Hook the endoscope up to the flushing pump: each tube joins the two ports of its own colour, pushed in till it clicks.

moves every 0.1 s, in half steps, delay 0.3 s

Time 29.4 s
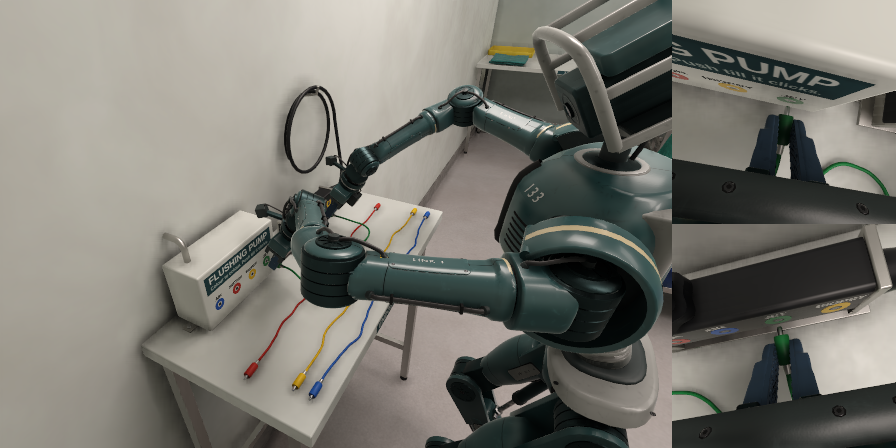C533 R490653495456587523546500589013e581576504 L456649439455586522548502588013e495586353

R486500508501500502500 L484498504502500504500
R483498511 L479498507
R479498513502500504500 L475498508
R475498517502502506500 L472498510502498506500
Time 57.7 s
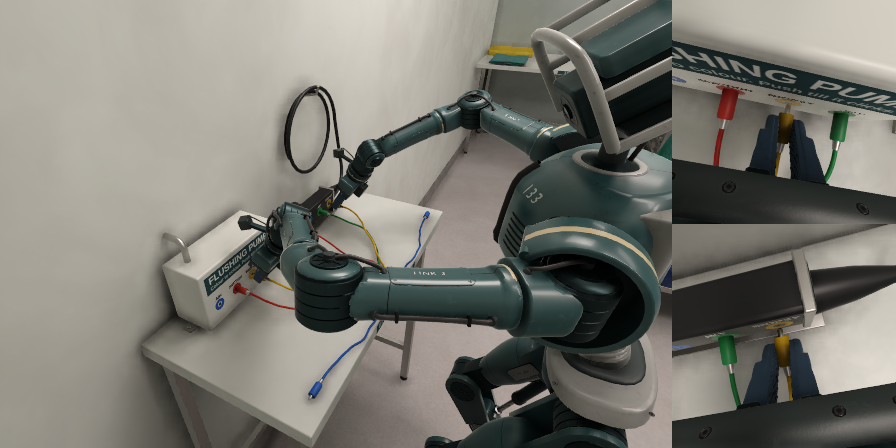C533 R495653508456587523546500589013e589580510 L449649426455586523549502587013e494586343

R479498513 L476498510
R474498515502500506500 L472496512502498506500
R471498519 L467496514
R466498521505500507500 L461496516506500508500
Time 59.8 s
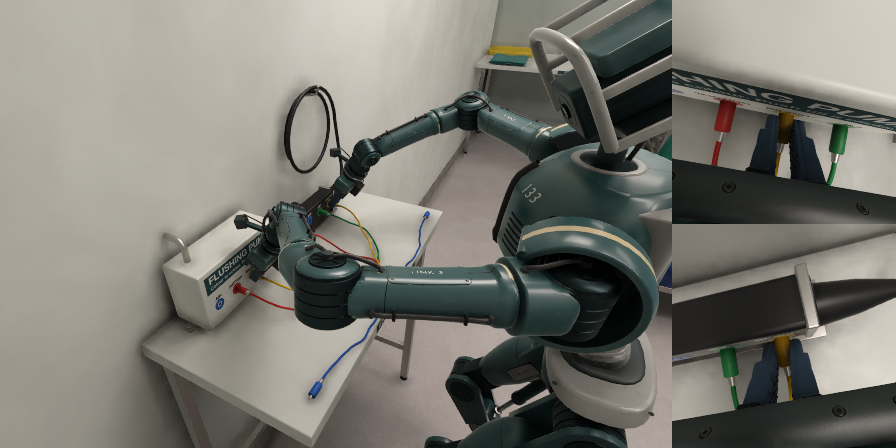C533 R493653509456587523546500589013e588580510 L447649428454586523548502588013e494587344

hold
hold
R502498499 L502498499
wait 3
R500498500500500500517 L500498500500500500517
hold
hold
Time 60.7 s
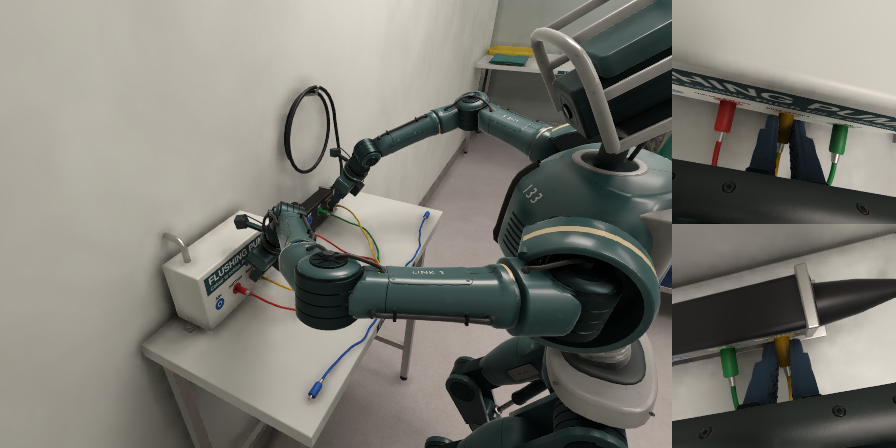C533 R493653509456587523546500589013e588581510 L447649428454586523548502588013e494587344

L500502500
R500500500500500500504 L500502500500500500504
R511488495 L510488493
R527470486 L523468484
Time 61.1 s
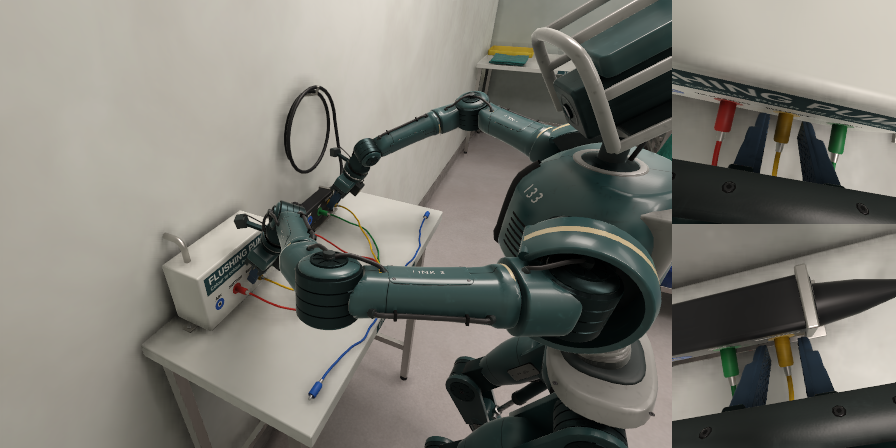C533 R493653509456587523546500589030e588581510 L447649428454586523548502588030e494587344

R539460485500510500500 L532456473499492498500
R544464490499524498500 L531460465499478498500
R546474496499532498500 L529472460500468500500
R549480497500536500500 L527480456500464500500
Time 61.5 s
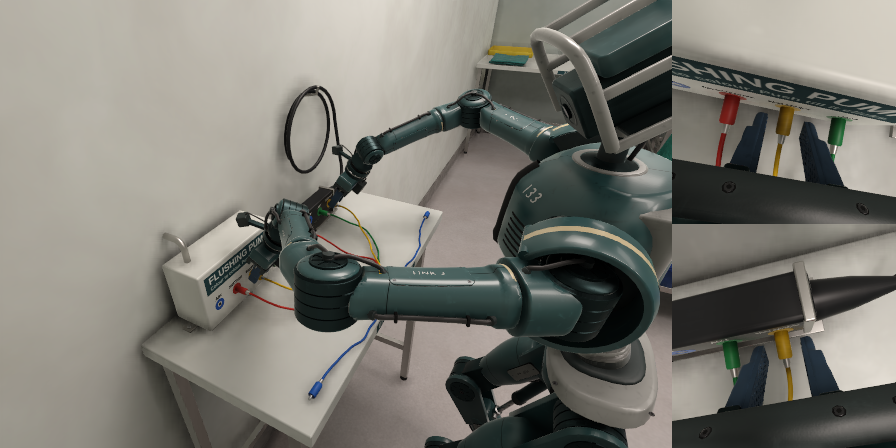C533 R497648507456587523547500588034e592577512 L451645425454586522547502588034e494584339

R552486500500538500500e517480504 L526486454499464498500e504482483
R552490500500536500500 L525490452499464498500
R552494500500536500500 L526494450497464499500
R555496501499536498500 L526496448498464501500
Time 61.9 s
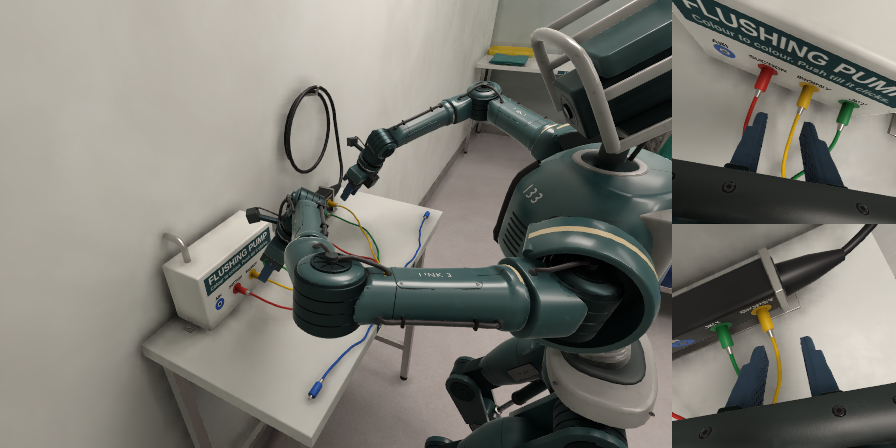C533 R508643506463587533567500574034e597573513 L457639416450586512525501597034e495580335

R555498501499536498500 L524498449500464500500
R554500499500538500500 L524498449499464498500
R555500501500538500500 L526500450499462498500
R555500501500536500500e512494502 L528502449498462501500
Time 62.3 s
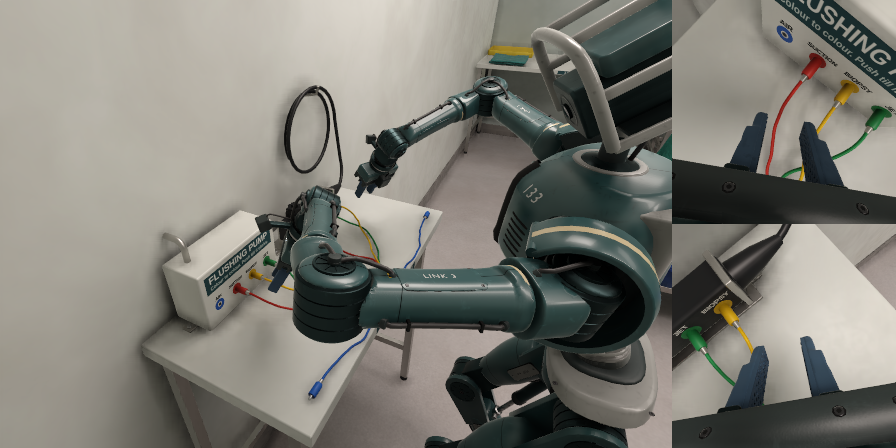C533 R520641506474587542585500553034e600572514 L463637405449586498498501600034e495579330

R554502499499536498500e510494502 L528502449498464501500e504496483
R554504499499536498500e510498504 L526502450499464498500e506494482
R555506501500536500500 L526504450499464498500
R556506498500536500500 L526506450499464498500
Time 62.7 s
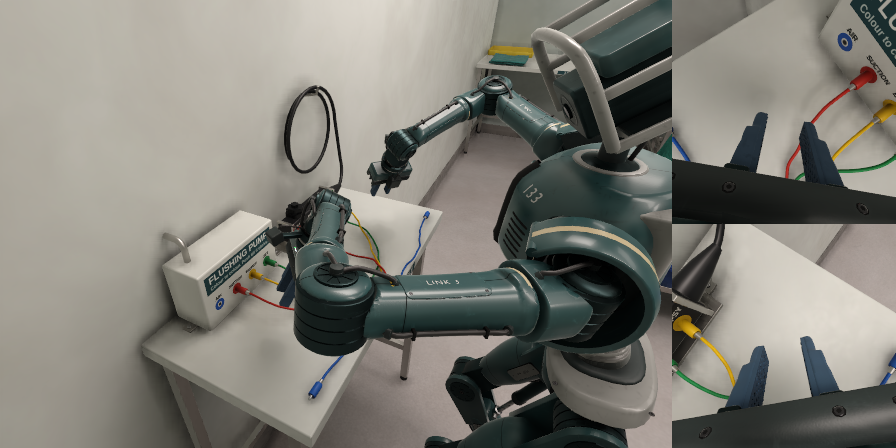C533 R532641506486587548596500527034e603571515 L469638393451586484470501595034e496579327

R556504498500536500500 L526506450500464500500
R554506499500536500500 L529506451500464500500
R553508497499536498500 L529508451498464501500
R553508497499536498500 L527508452497462499500
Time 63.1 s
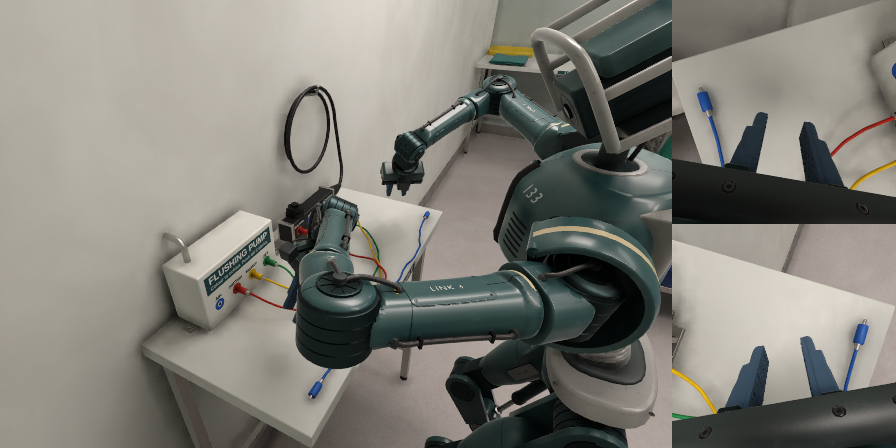C533 R544642506500587550600500500034e607572516 L474639382458586472445500583034e497579322

R555506496500536500500e516500502 L529508451499462498500
R555506496500538500500 L529508451500464500500
R547506498500532500500 L524508459500470500500
R534506499499522498500 L518506471499478498500
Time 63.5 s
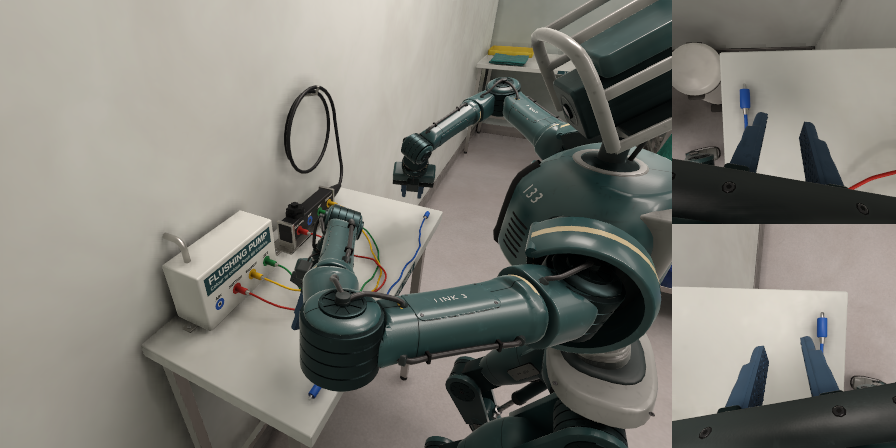C533 R556643506514587548596500472034e611574517 L481640371468586461424500565034e498581317

R519504499499512498500 L510502483499486498500e504496490
R508502499500506500500
R502500499 L500500500
hold
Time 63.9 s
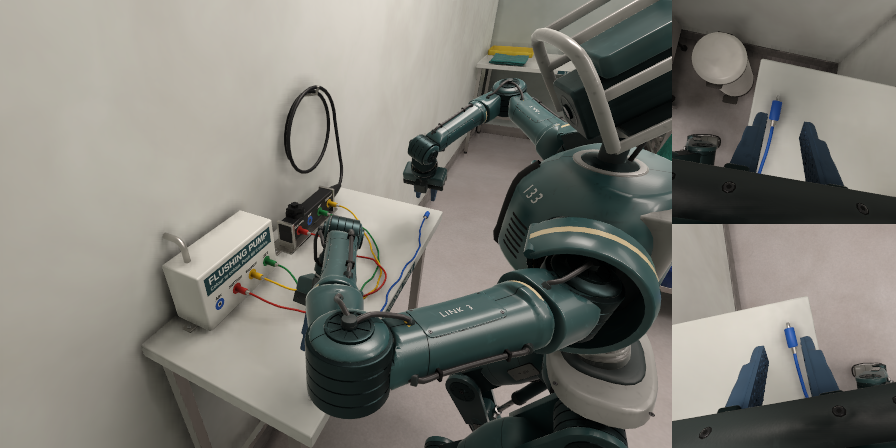C533 R565645505524587544588500453034e614575518 L486642363476587456412500548034e500582312

hold
R502510504500498500500 L498510496
R505528511500496500500 L496526491500502500500
R505542513500494500500 L495540487500504500500
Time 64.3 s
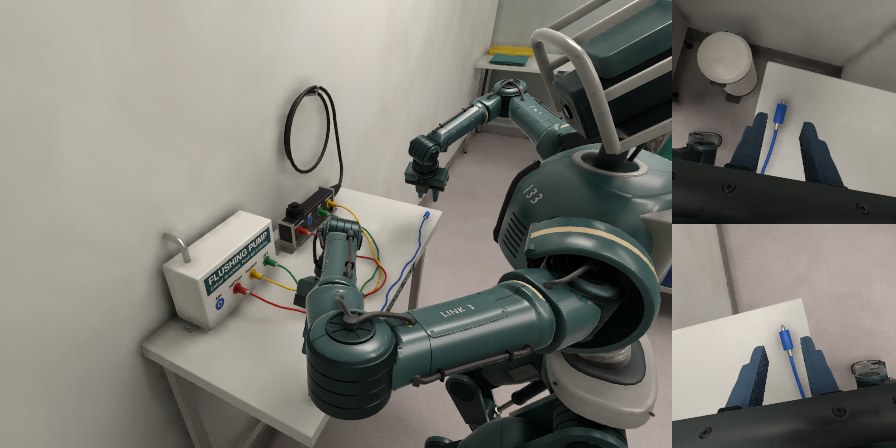C533 R565645505524587543587500451034e614575518 L486642363477587456412500547034e500582312

R505550513500492500500 L495548487500506500500
R505552511 L495550489
R503552507500498500500 L499552492
R502544504 L498542496
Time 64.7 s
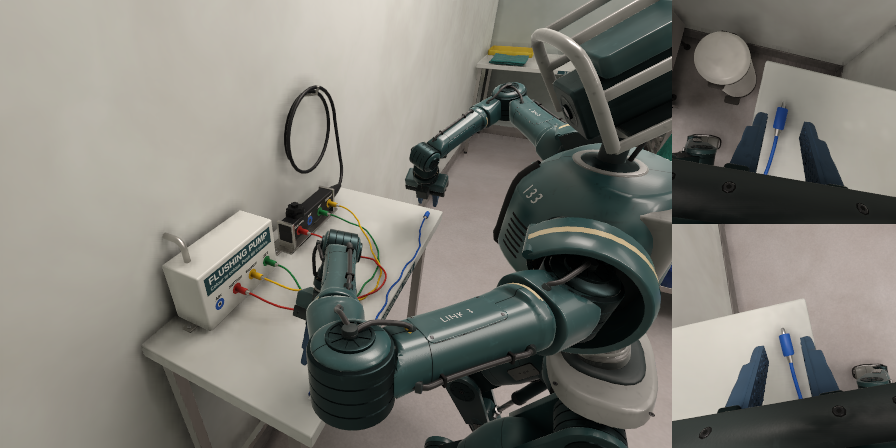C533 R566653507522587544589500455034e615578519 L484650361476587456413500549034e500585311

R501530502 L498526501
R500514500 L500512500
hold
hold
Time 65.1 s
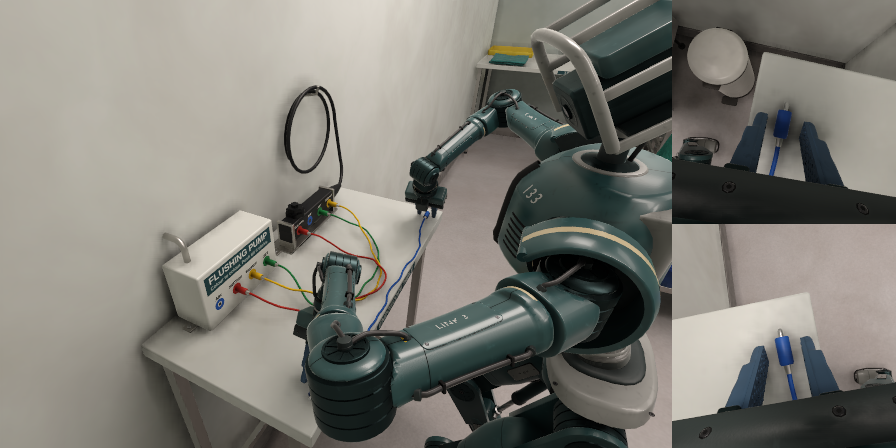C533 R567662509522587545590500456034e614583519 L484659360476587456413500549034e500589311

R500500500500500500490
R500502500 L500500496
R497504499 L498502490500500500490
L497506493e501492493
L499510498
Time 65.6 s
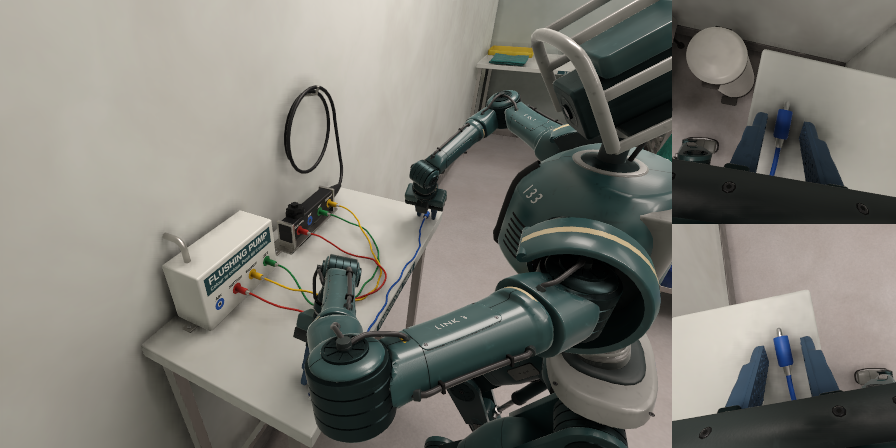C533 R567663509522587545590500456029e613583519 L484659359475587457413500550034e500590311

R498504501
hold
hold
R498504501501500502476 L498500501500500500476
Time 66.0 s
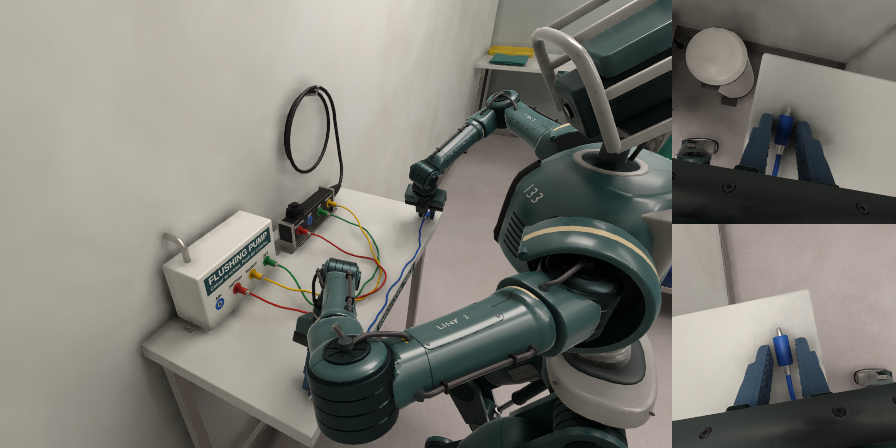C533 R567663508523586545590499456024e613583519 L484661358475587456413500550024e500589310

hold
hold
hold
R499504503498500501500
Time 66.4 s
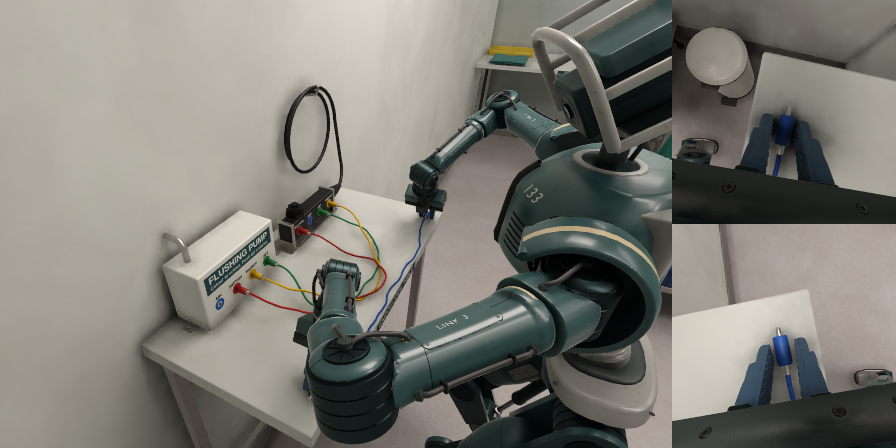C533 R567663508522586545590500456014e613583519 L484661358475587457413500550015e500589310

hold
hold
hold
R493480499 L497478503500502500500
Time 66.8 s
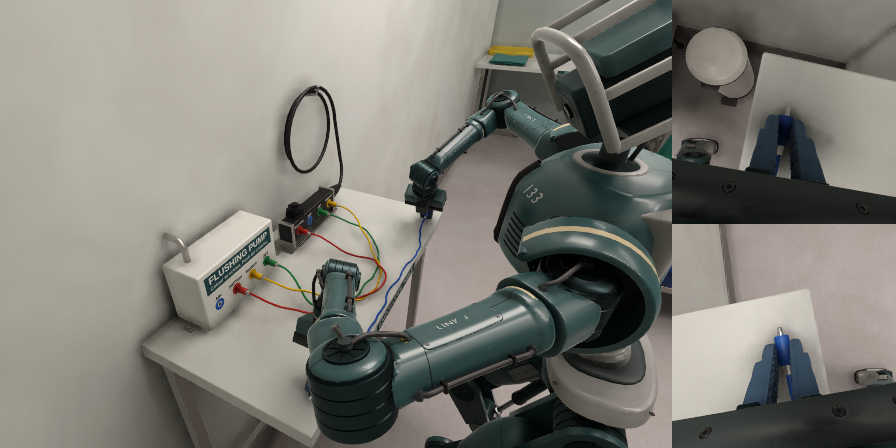C533 R567663508522587545590500456013e613583519 L484661358475587456413500550013e500589310

R485454495500498500500 L492456508500506500500
R479438492500484500500 L491446508500518500500
R474434489500470500500 L489448509500530500500
R467436488500464500500 L486450513500536500500
R461442484500464500500 L482450514501536502500
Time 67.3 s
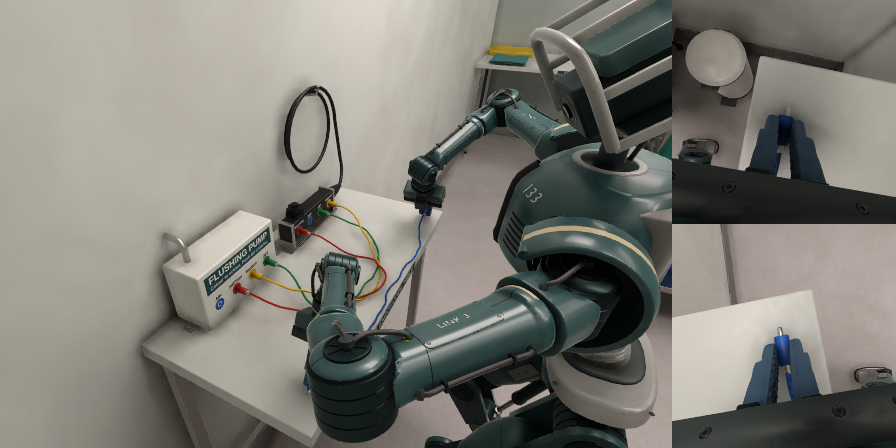C533 R565656508521587545591500458013e613580519 L483654359474587458415500553013e501586309

R453450481502464499500 L479452518501536502500
R445456478500462500500e476470490 L477456523500538500500
R439466474500462500500 L472460527500538500500
R436476473500464500500 L468464531500536500500e502482499
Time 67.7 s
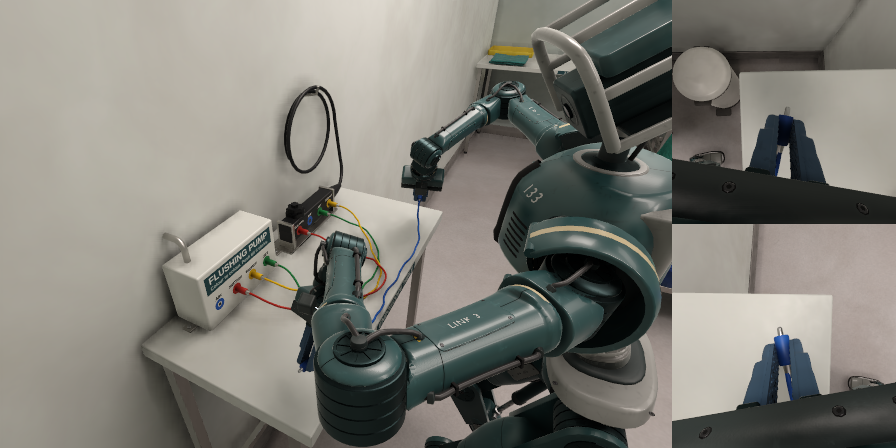C533 R557643505508587549599500484013e612574518 L479643362463586466432500573013e503582306

R432486472500464500500 L465472535500536500500e500482504
R431492471500462500500 L464478539500536500500e498486505
R431498471500462500500 L461486541501536502500e497492508
R431502471500462500500 L459492541501538502500
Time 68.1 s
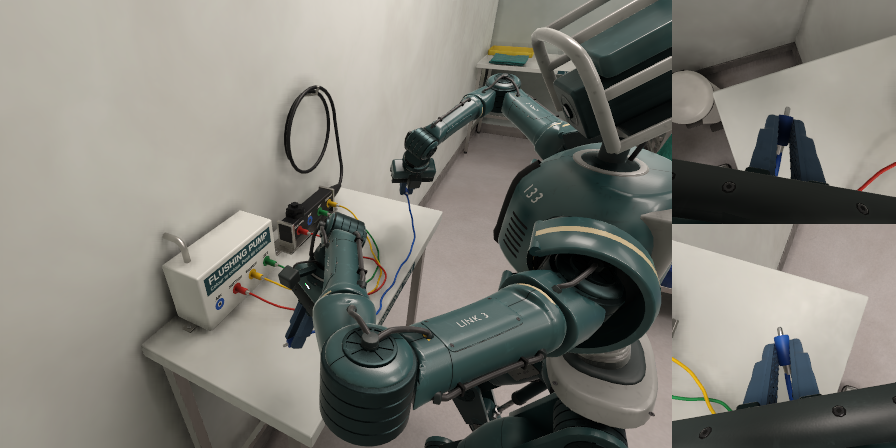C533 R543636499494587549599500512013e604570515 L473634368455586477455501590013e503578306

R430502469498462501500 L461498541500538500500
R432502468498462501500 L461502541502536499500
R432502468501464502500 L461506541503536501500
R430504469501464502500e464498481 L461508542501538502500
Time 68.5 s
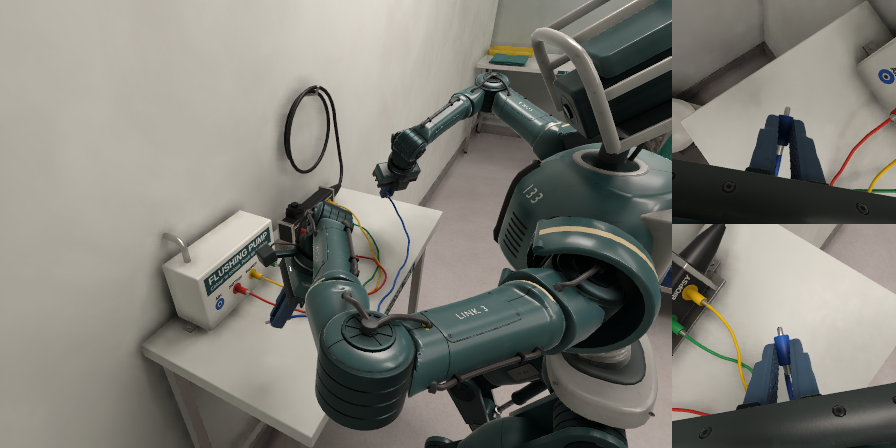C533 R528636492481587546592499540013e595570511 L465631377450586490482502598013e502577308

R430508469500462500500 L463512540500538500500
R433510470500462500500 L464518539500536500500
R436518471498462501500 L465524536503536501500
R437526475498464501500 L468528533503536501500e494510511
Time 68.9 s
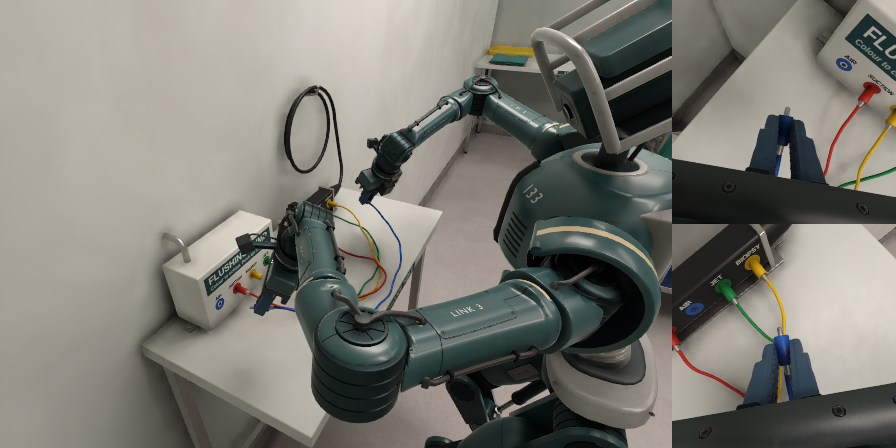C533 R512637485468587538577499564013e587570507 L456633386449586504511502599013e501579311

R440540482501466502500 L473536529501536502500e494512511
R450554489501470502500 L475542524501532502500e494518511
R466556497500484500500 L481546517500520500500e495516513
R482546503500496500500 L487542510
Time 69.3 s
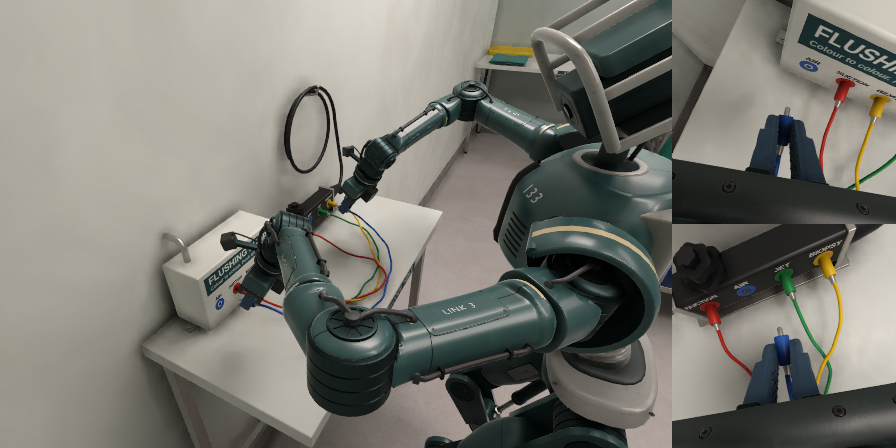C533 R498642479459587527556500583013e580574504 L448638394452586517537502593013e499581314

R493526503 L493524503
hold
L502500499
hold
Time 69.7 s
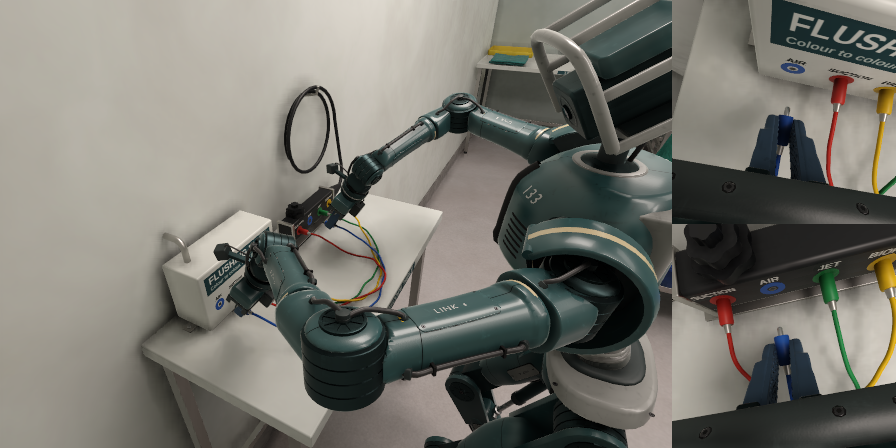C533 R491653478457587523546500589013e577581502 L445648397455586523549502587013e498585316

hold
hold
R490500507 L489504505
R479502513 L478506509
R473502514e486498488 L473506514
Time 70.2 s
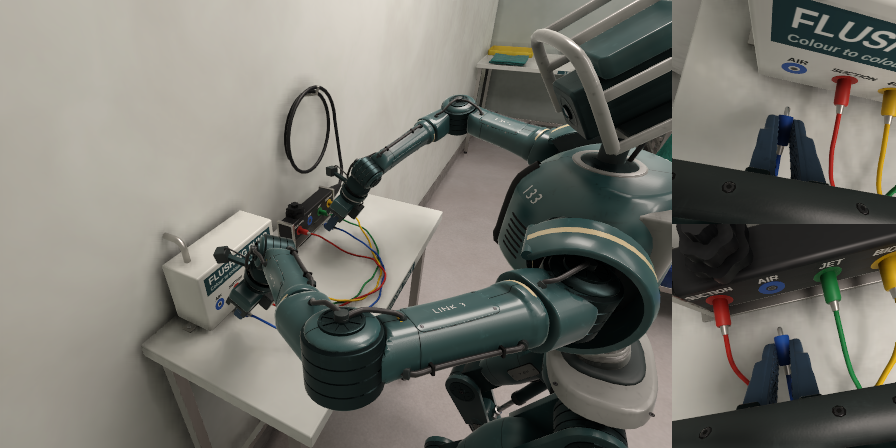C533 R491653478456587523547500588013e577581502 L445648397455586523548502587013e498585316

R473500514 L473500514
R477498512501500502500 L477498512
R482500510 L481500510
R485498506 L487500510
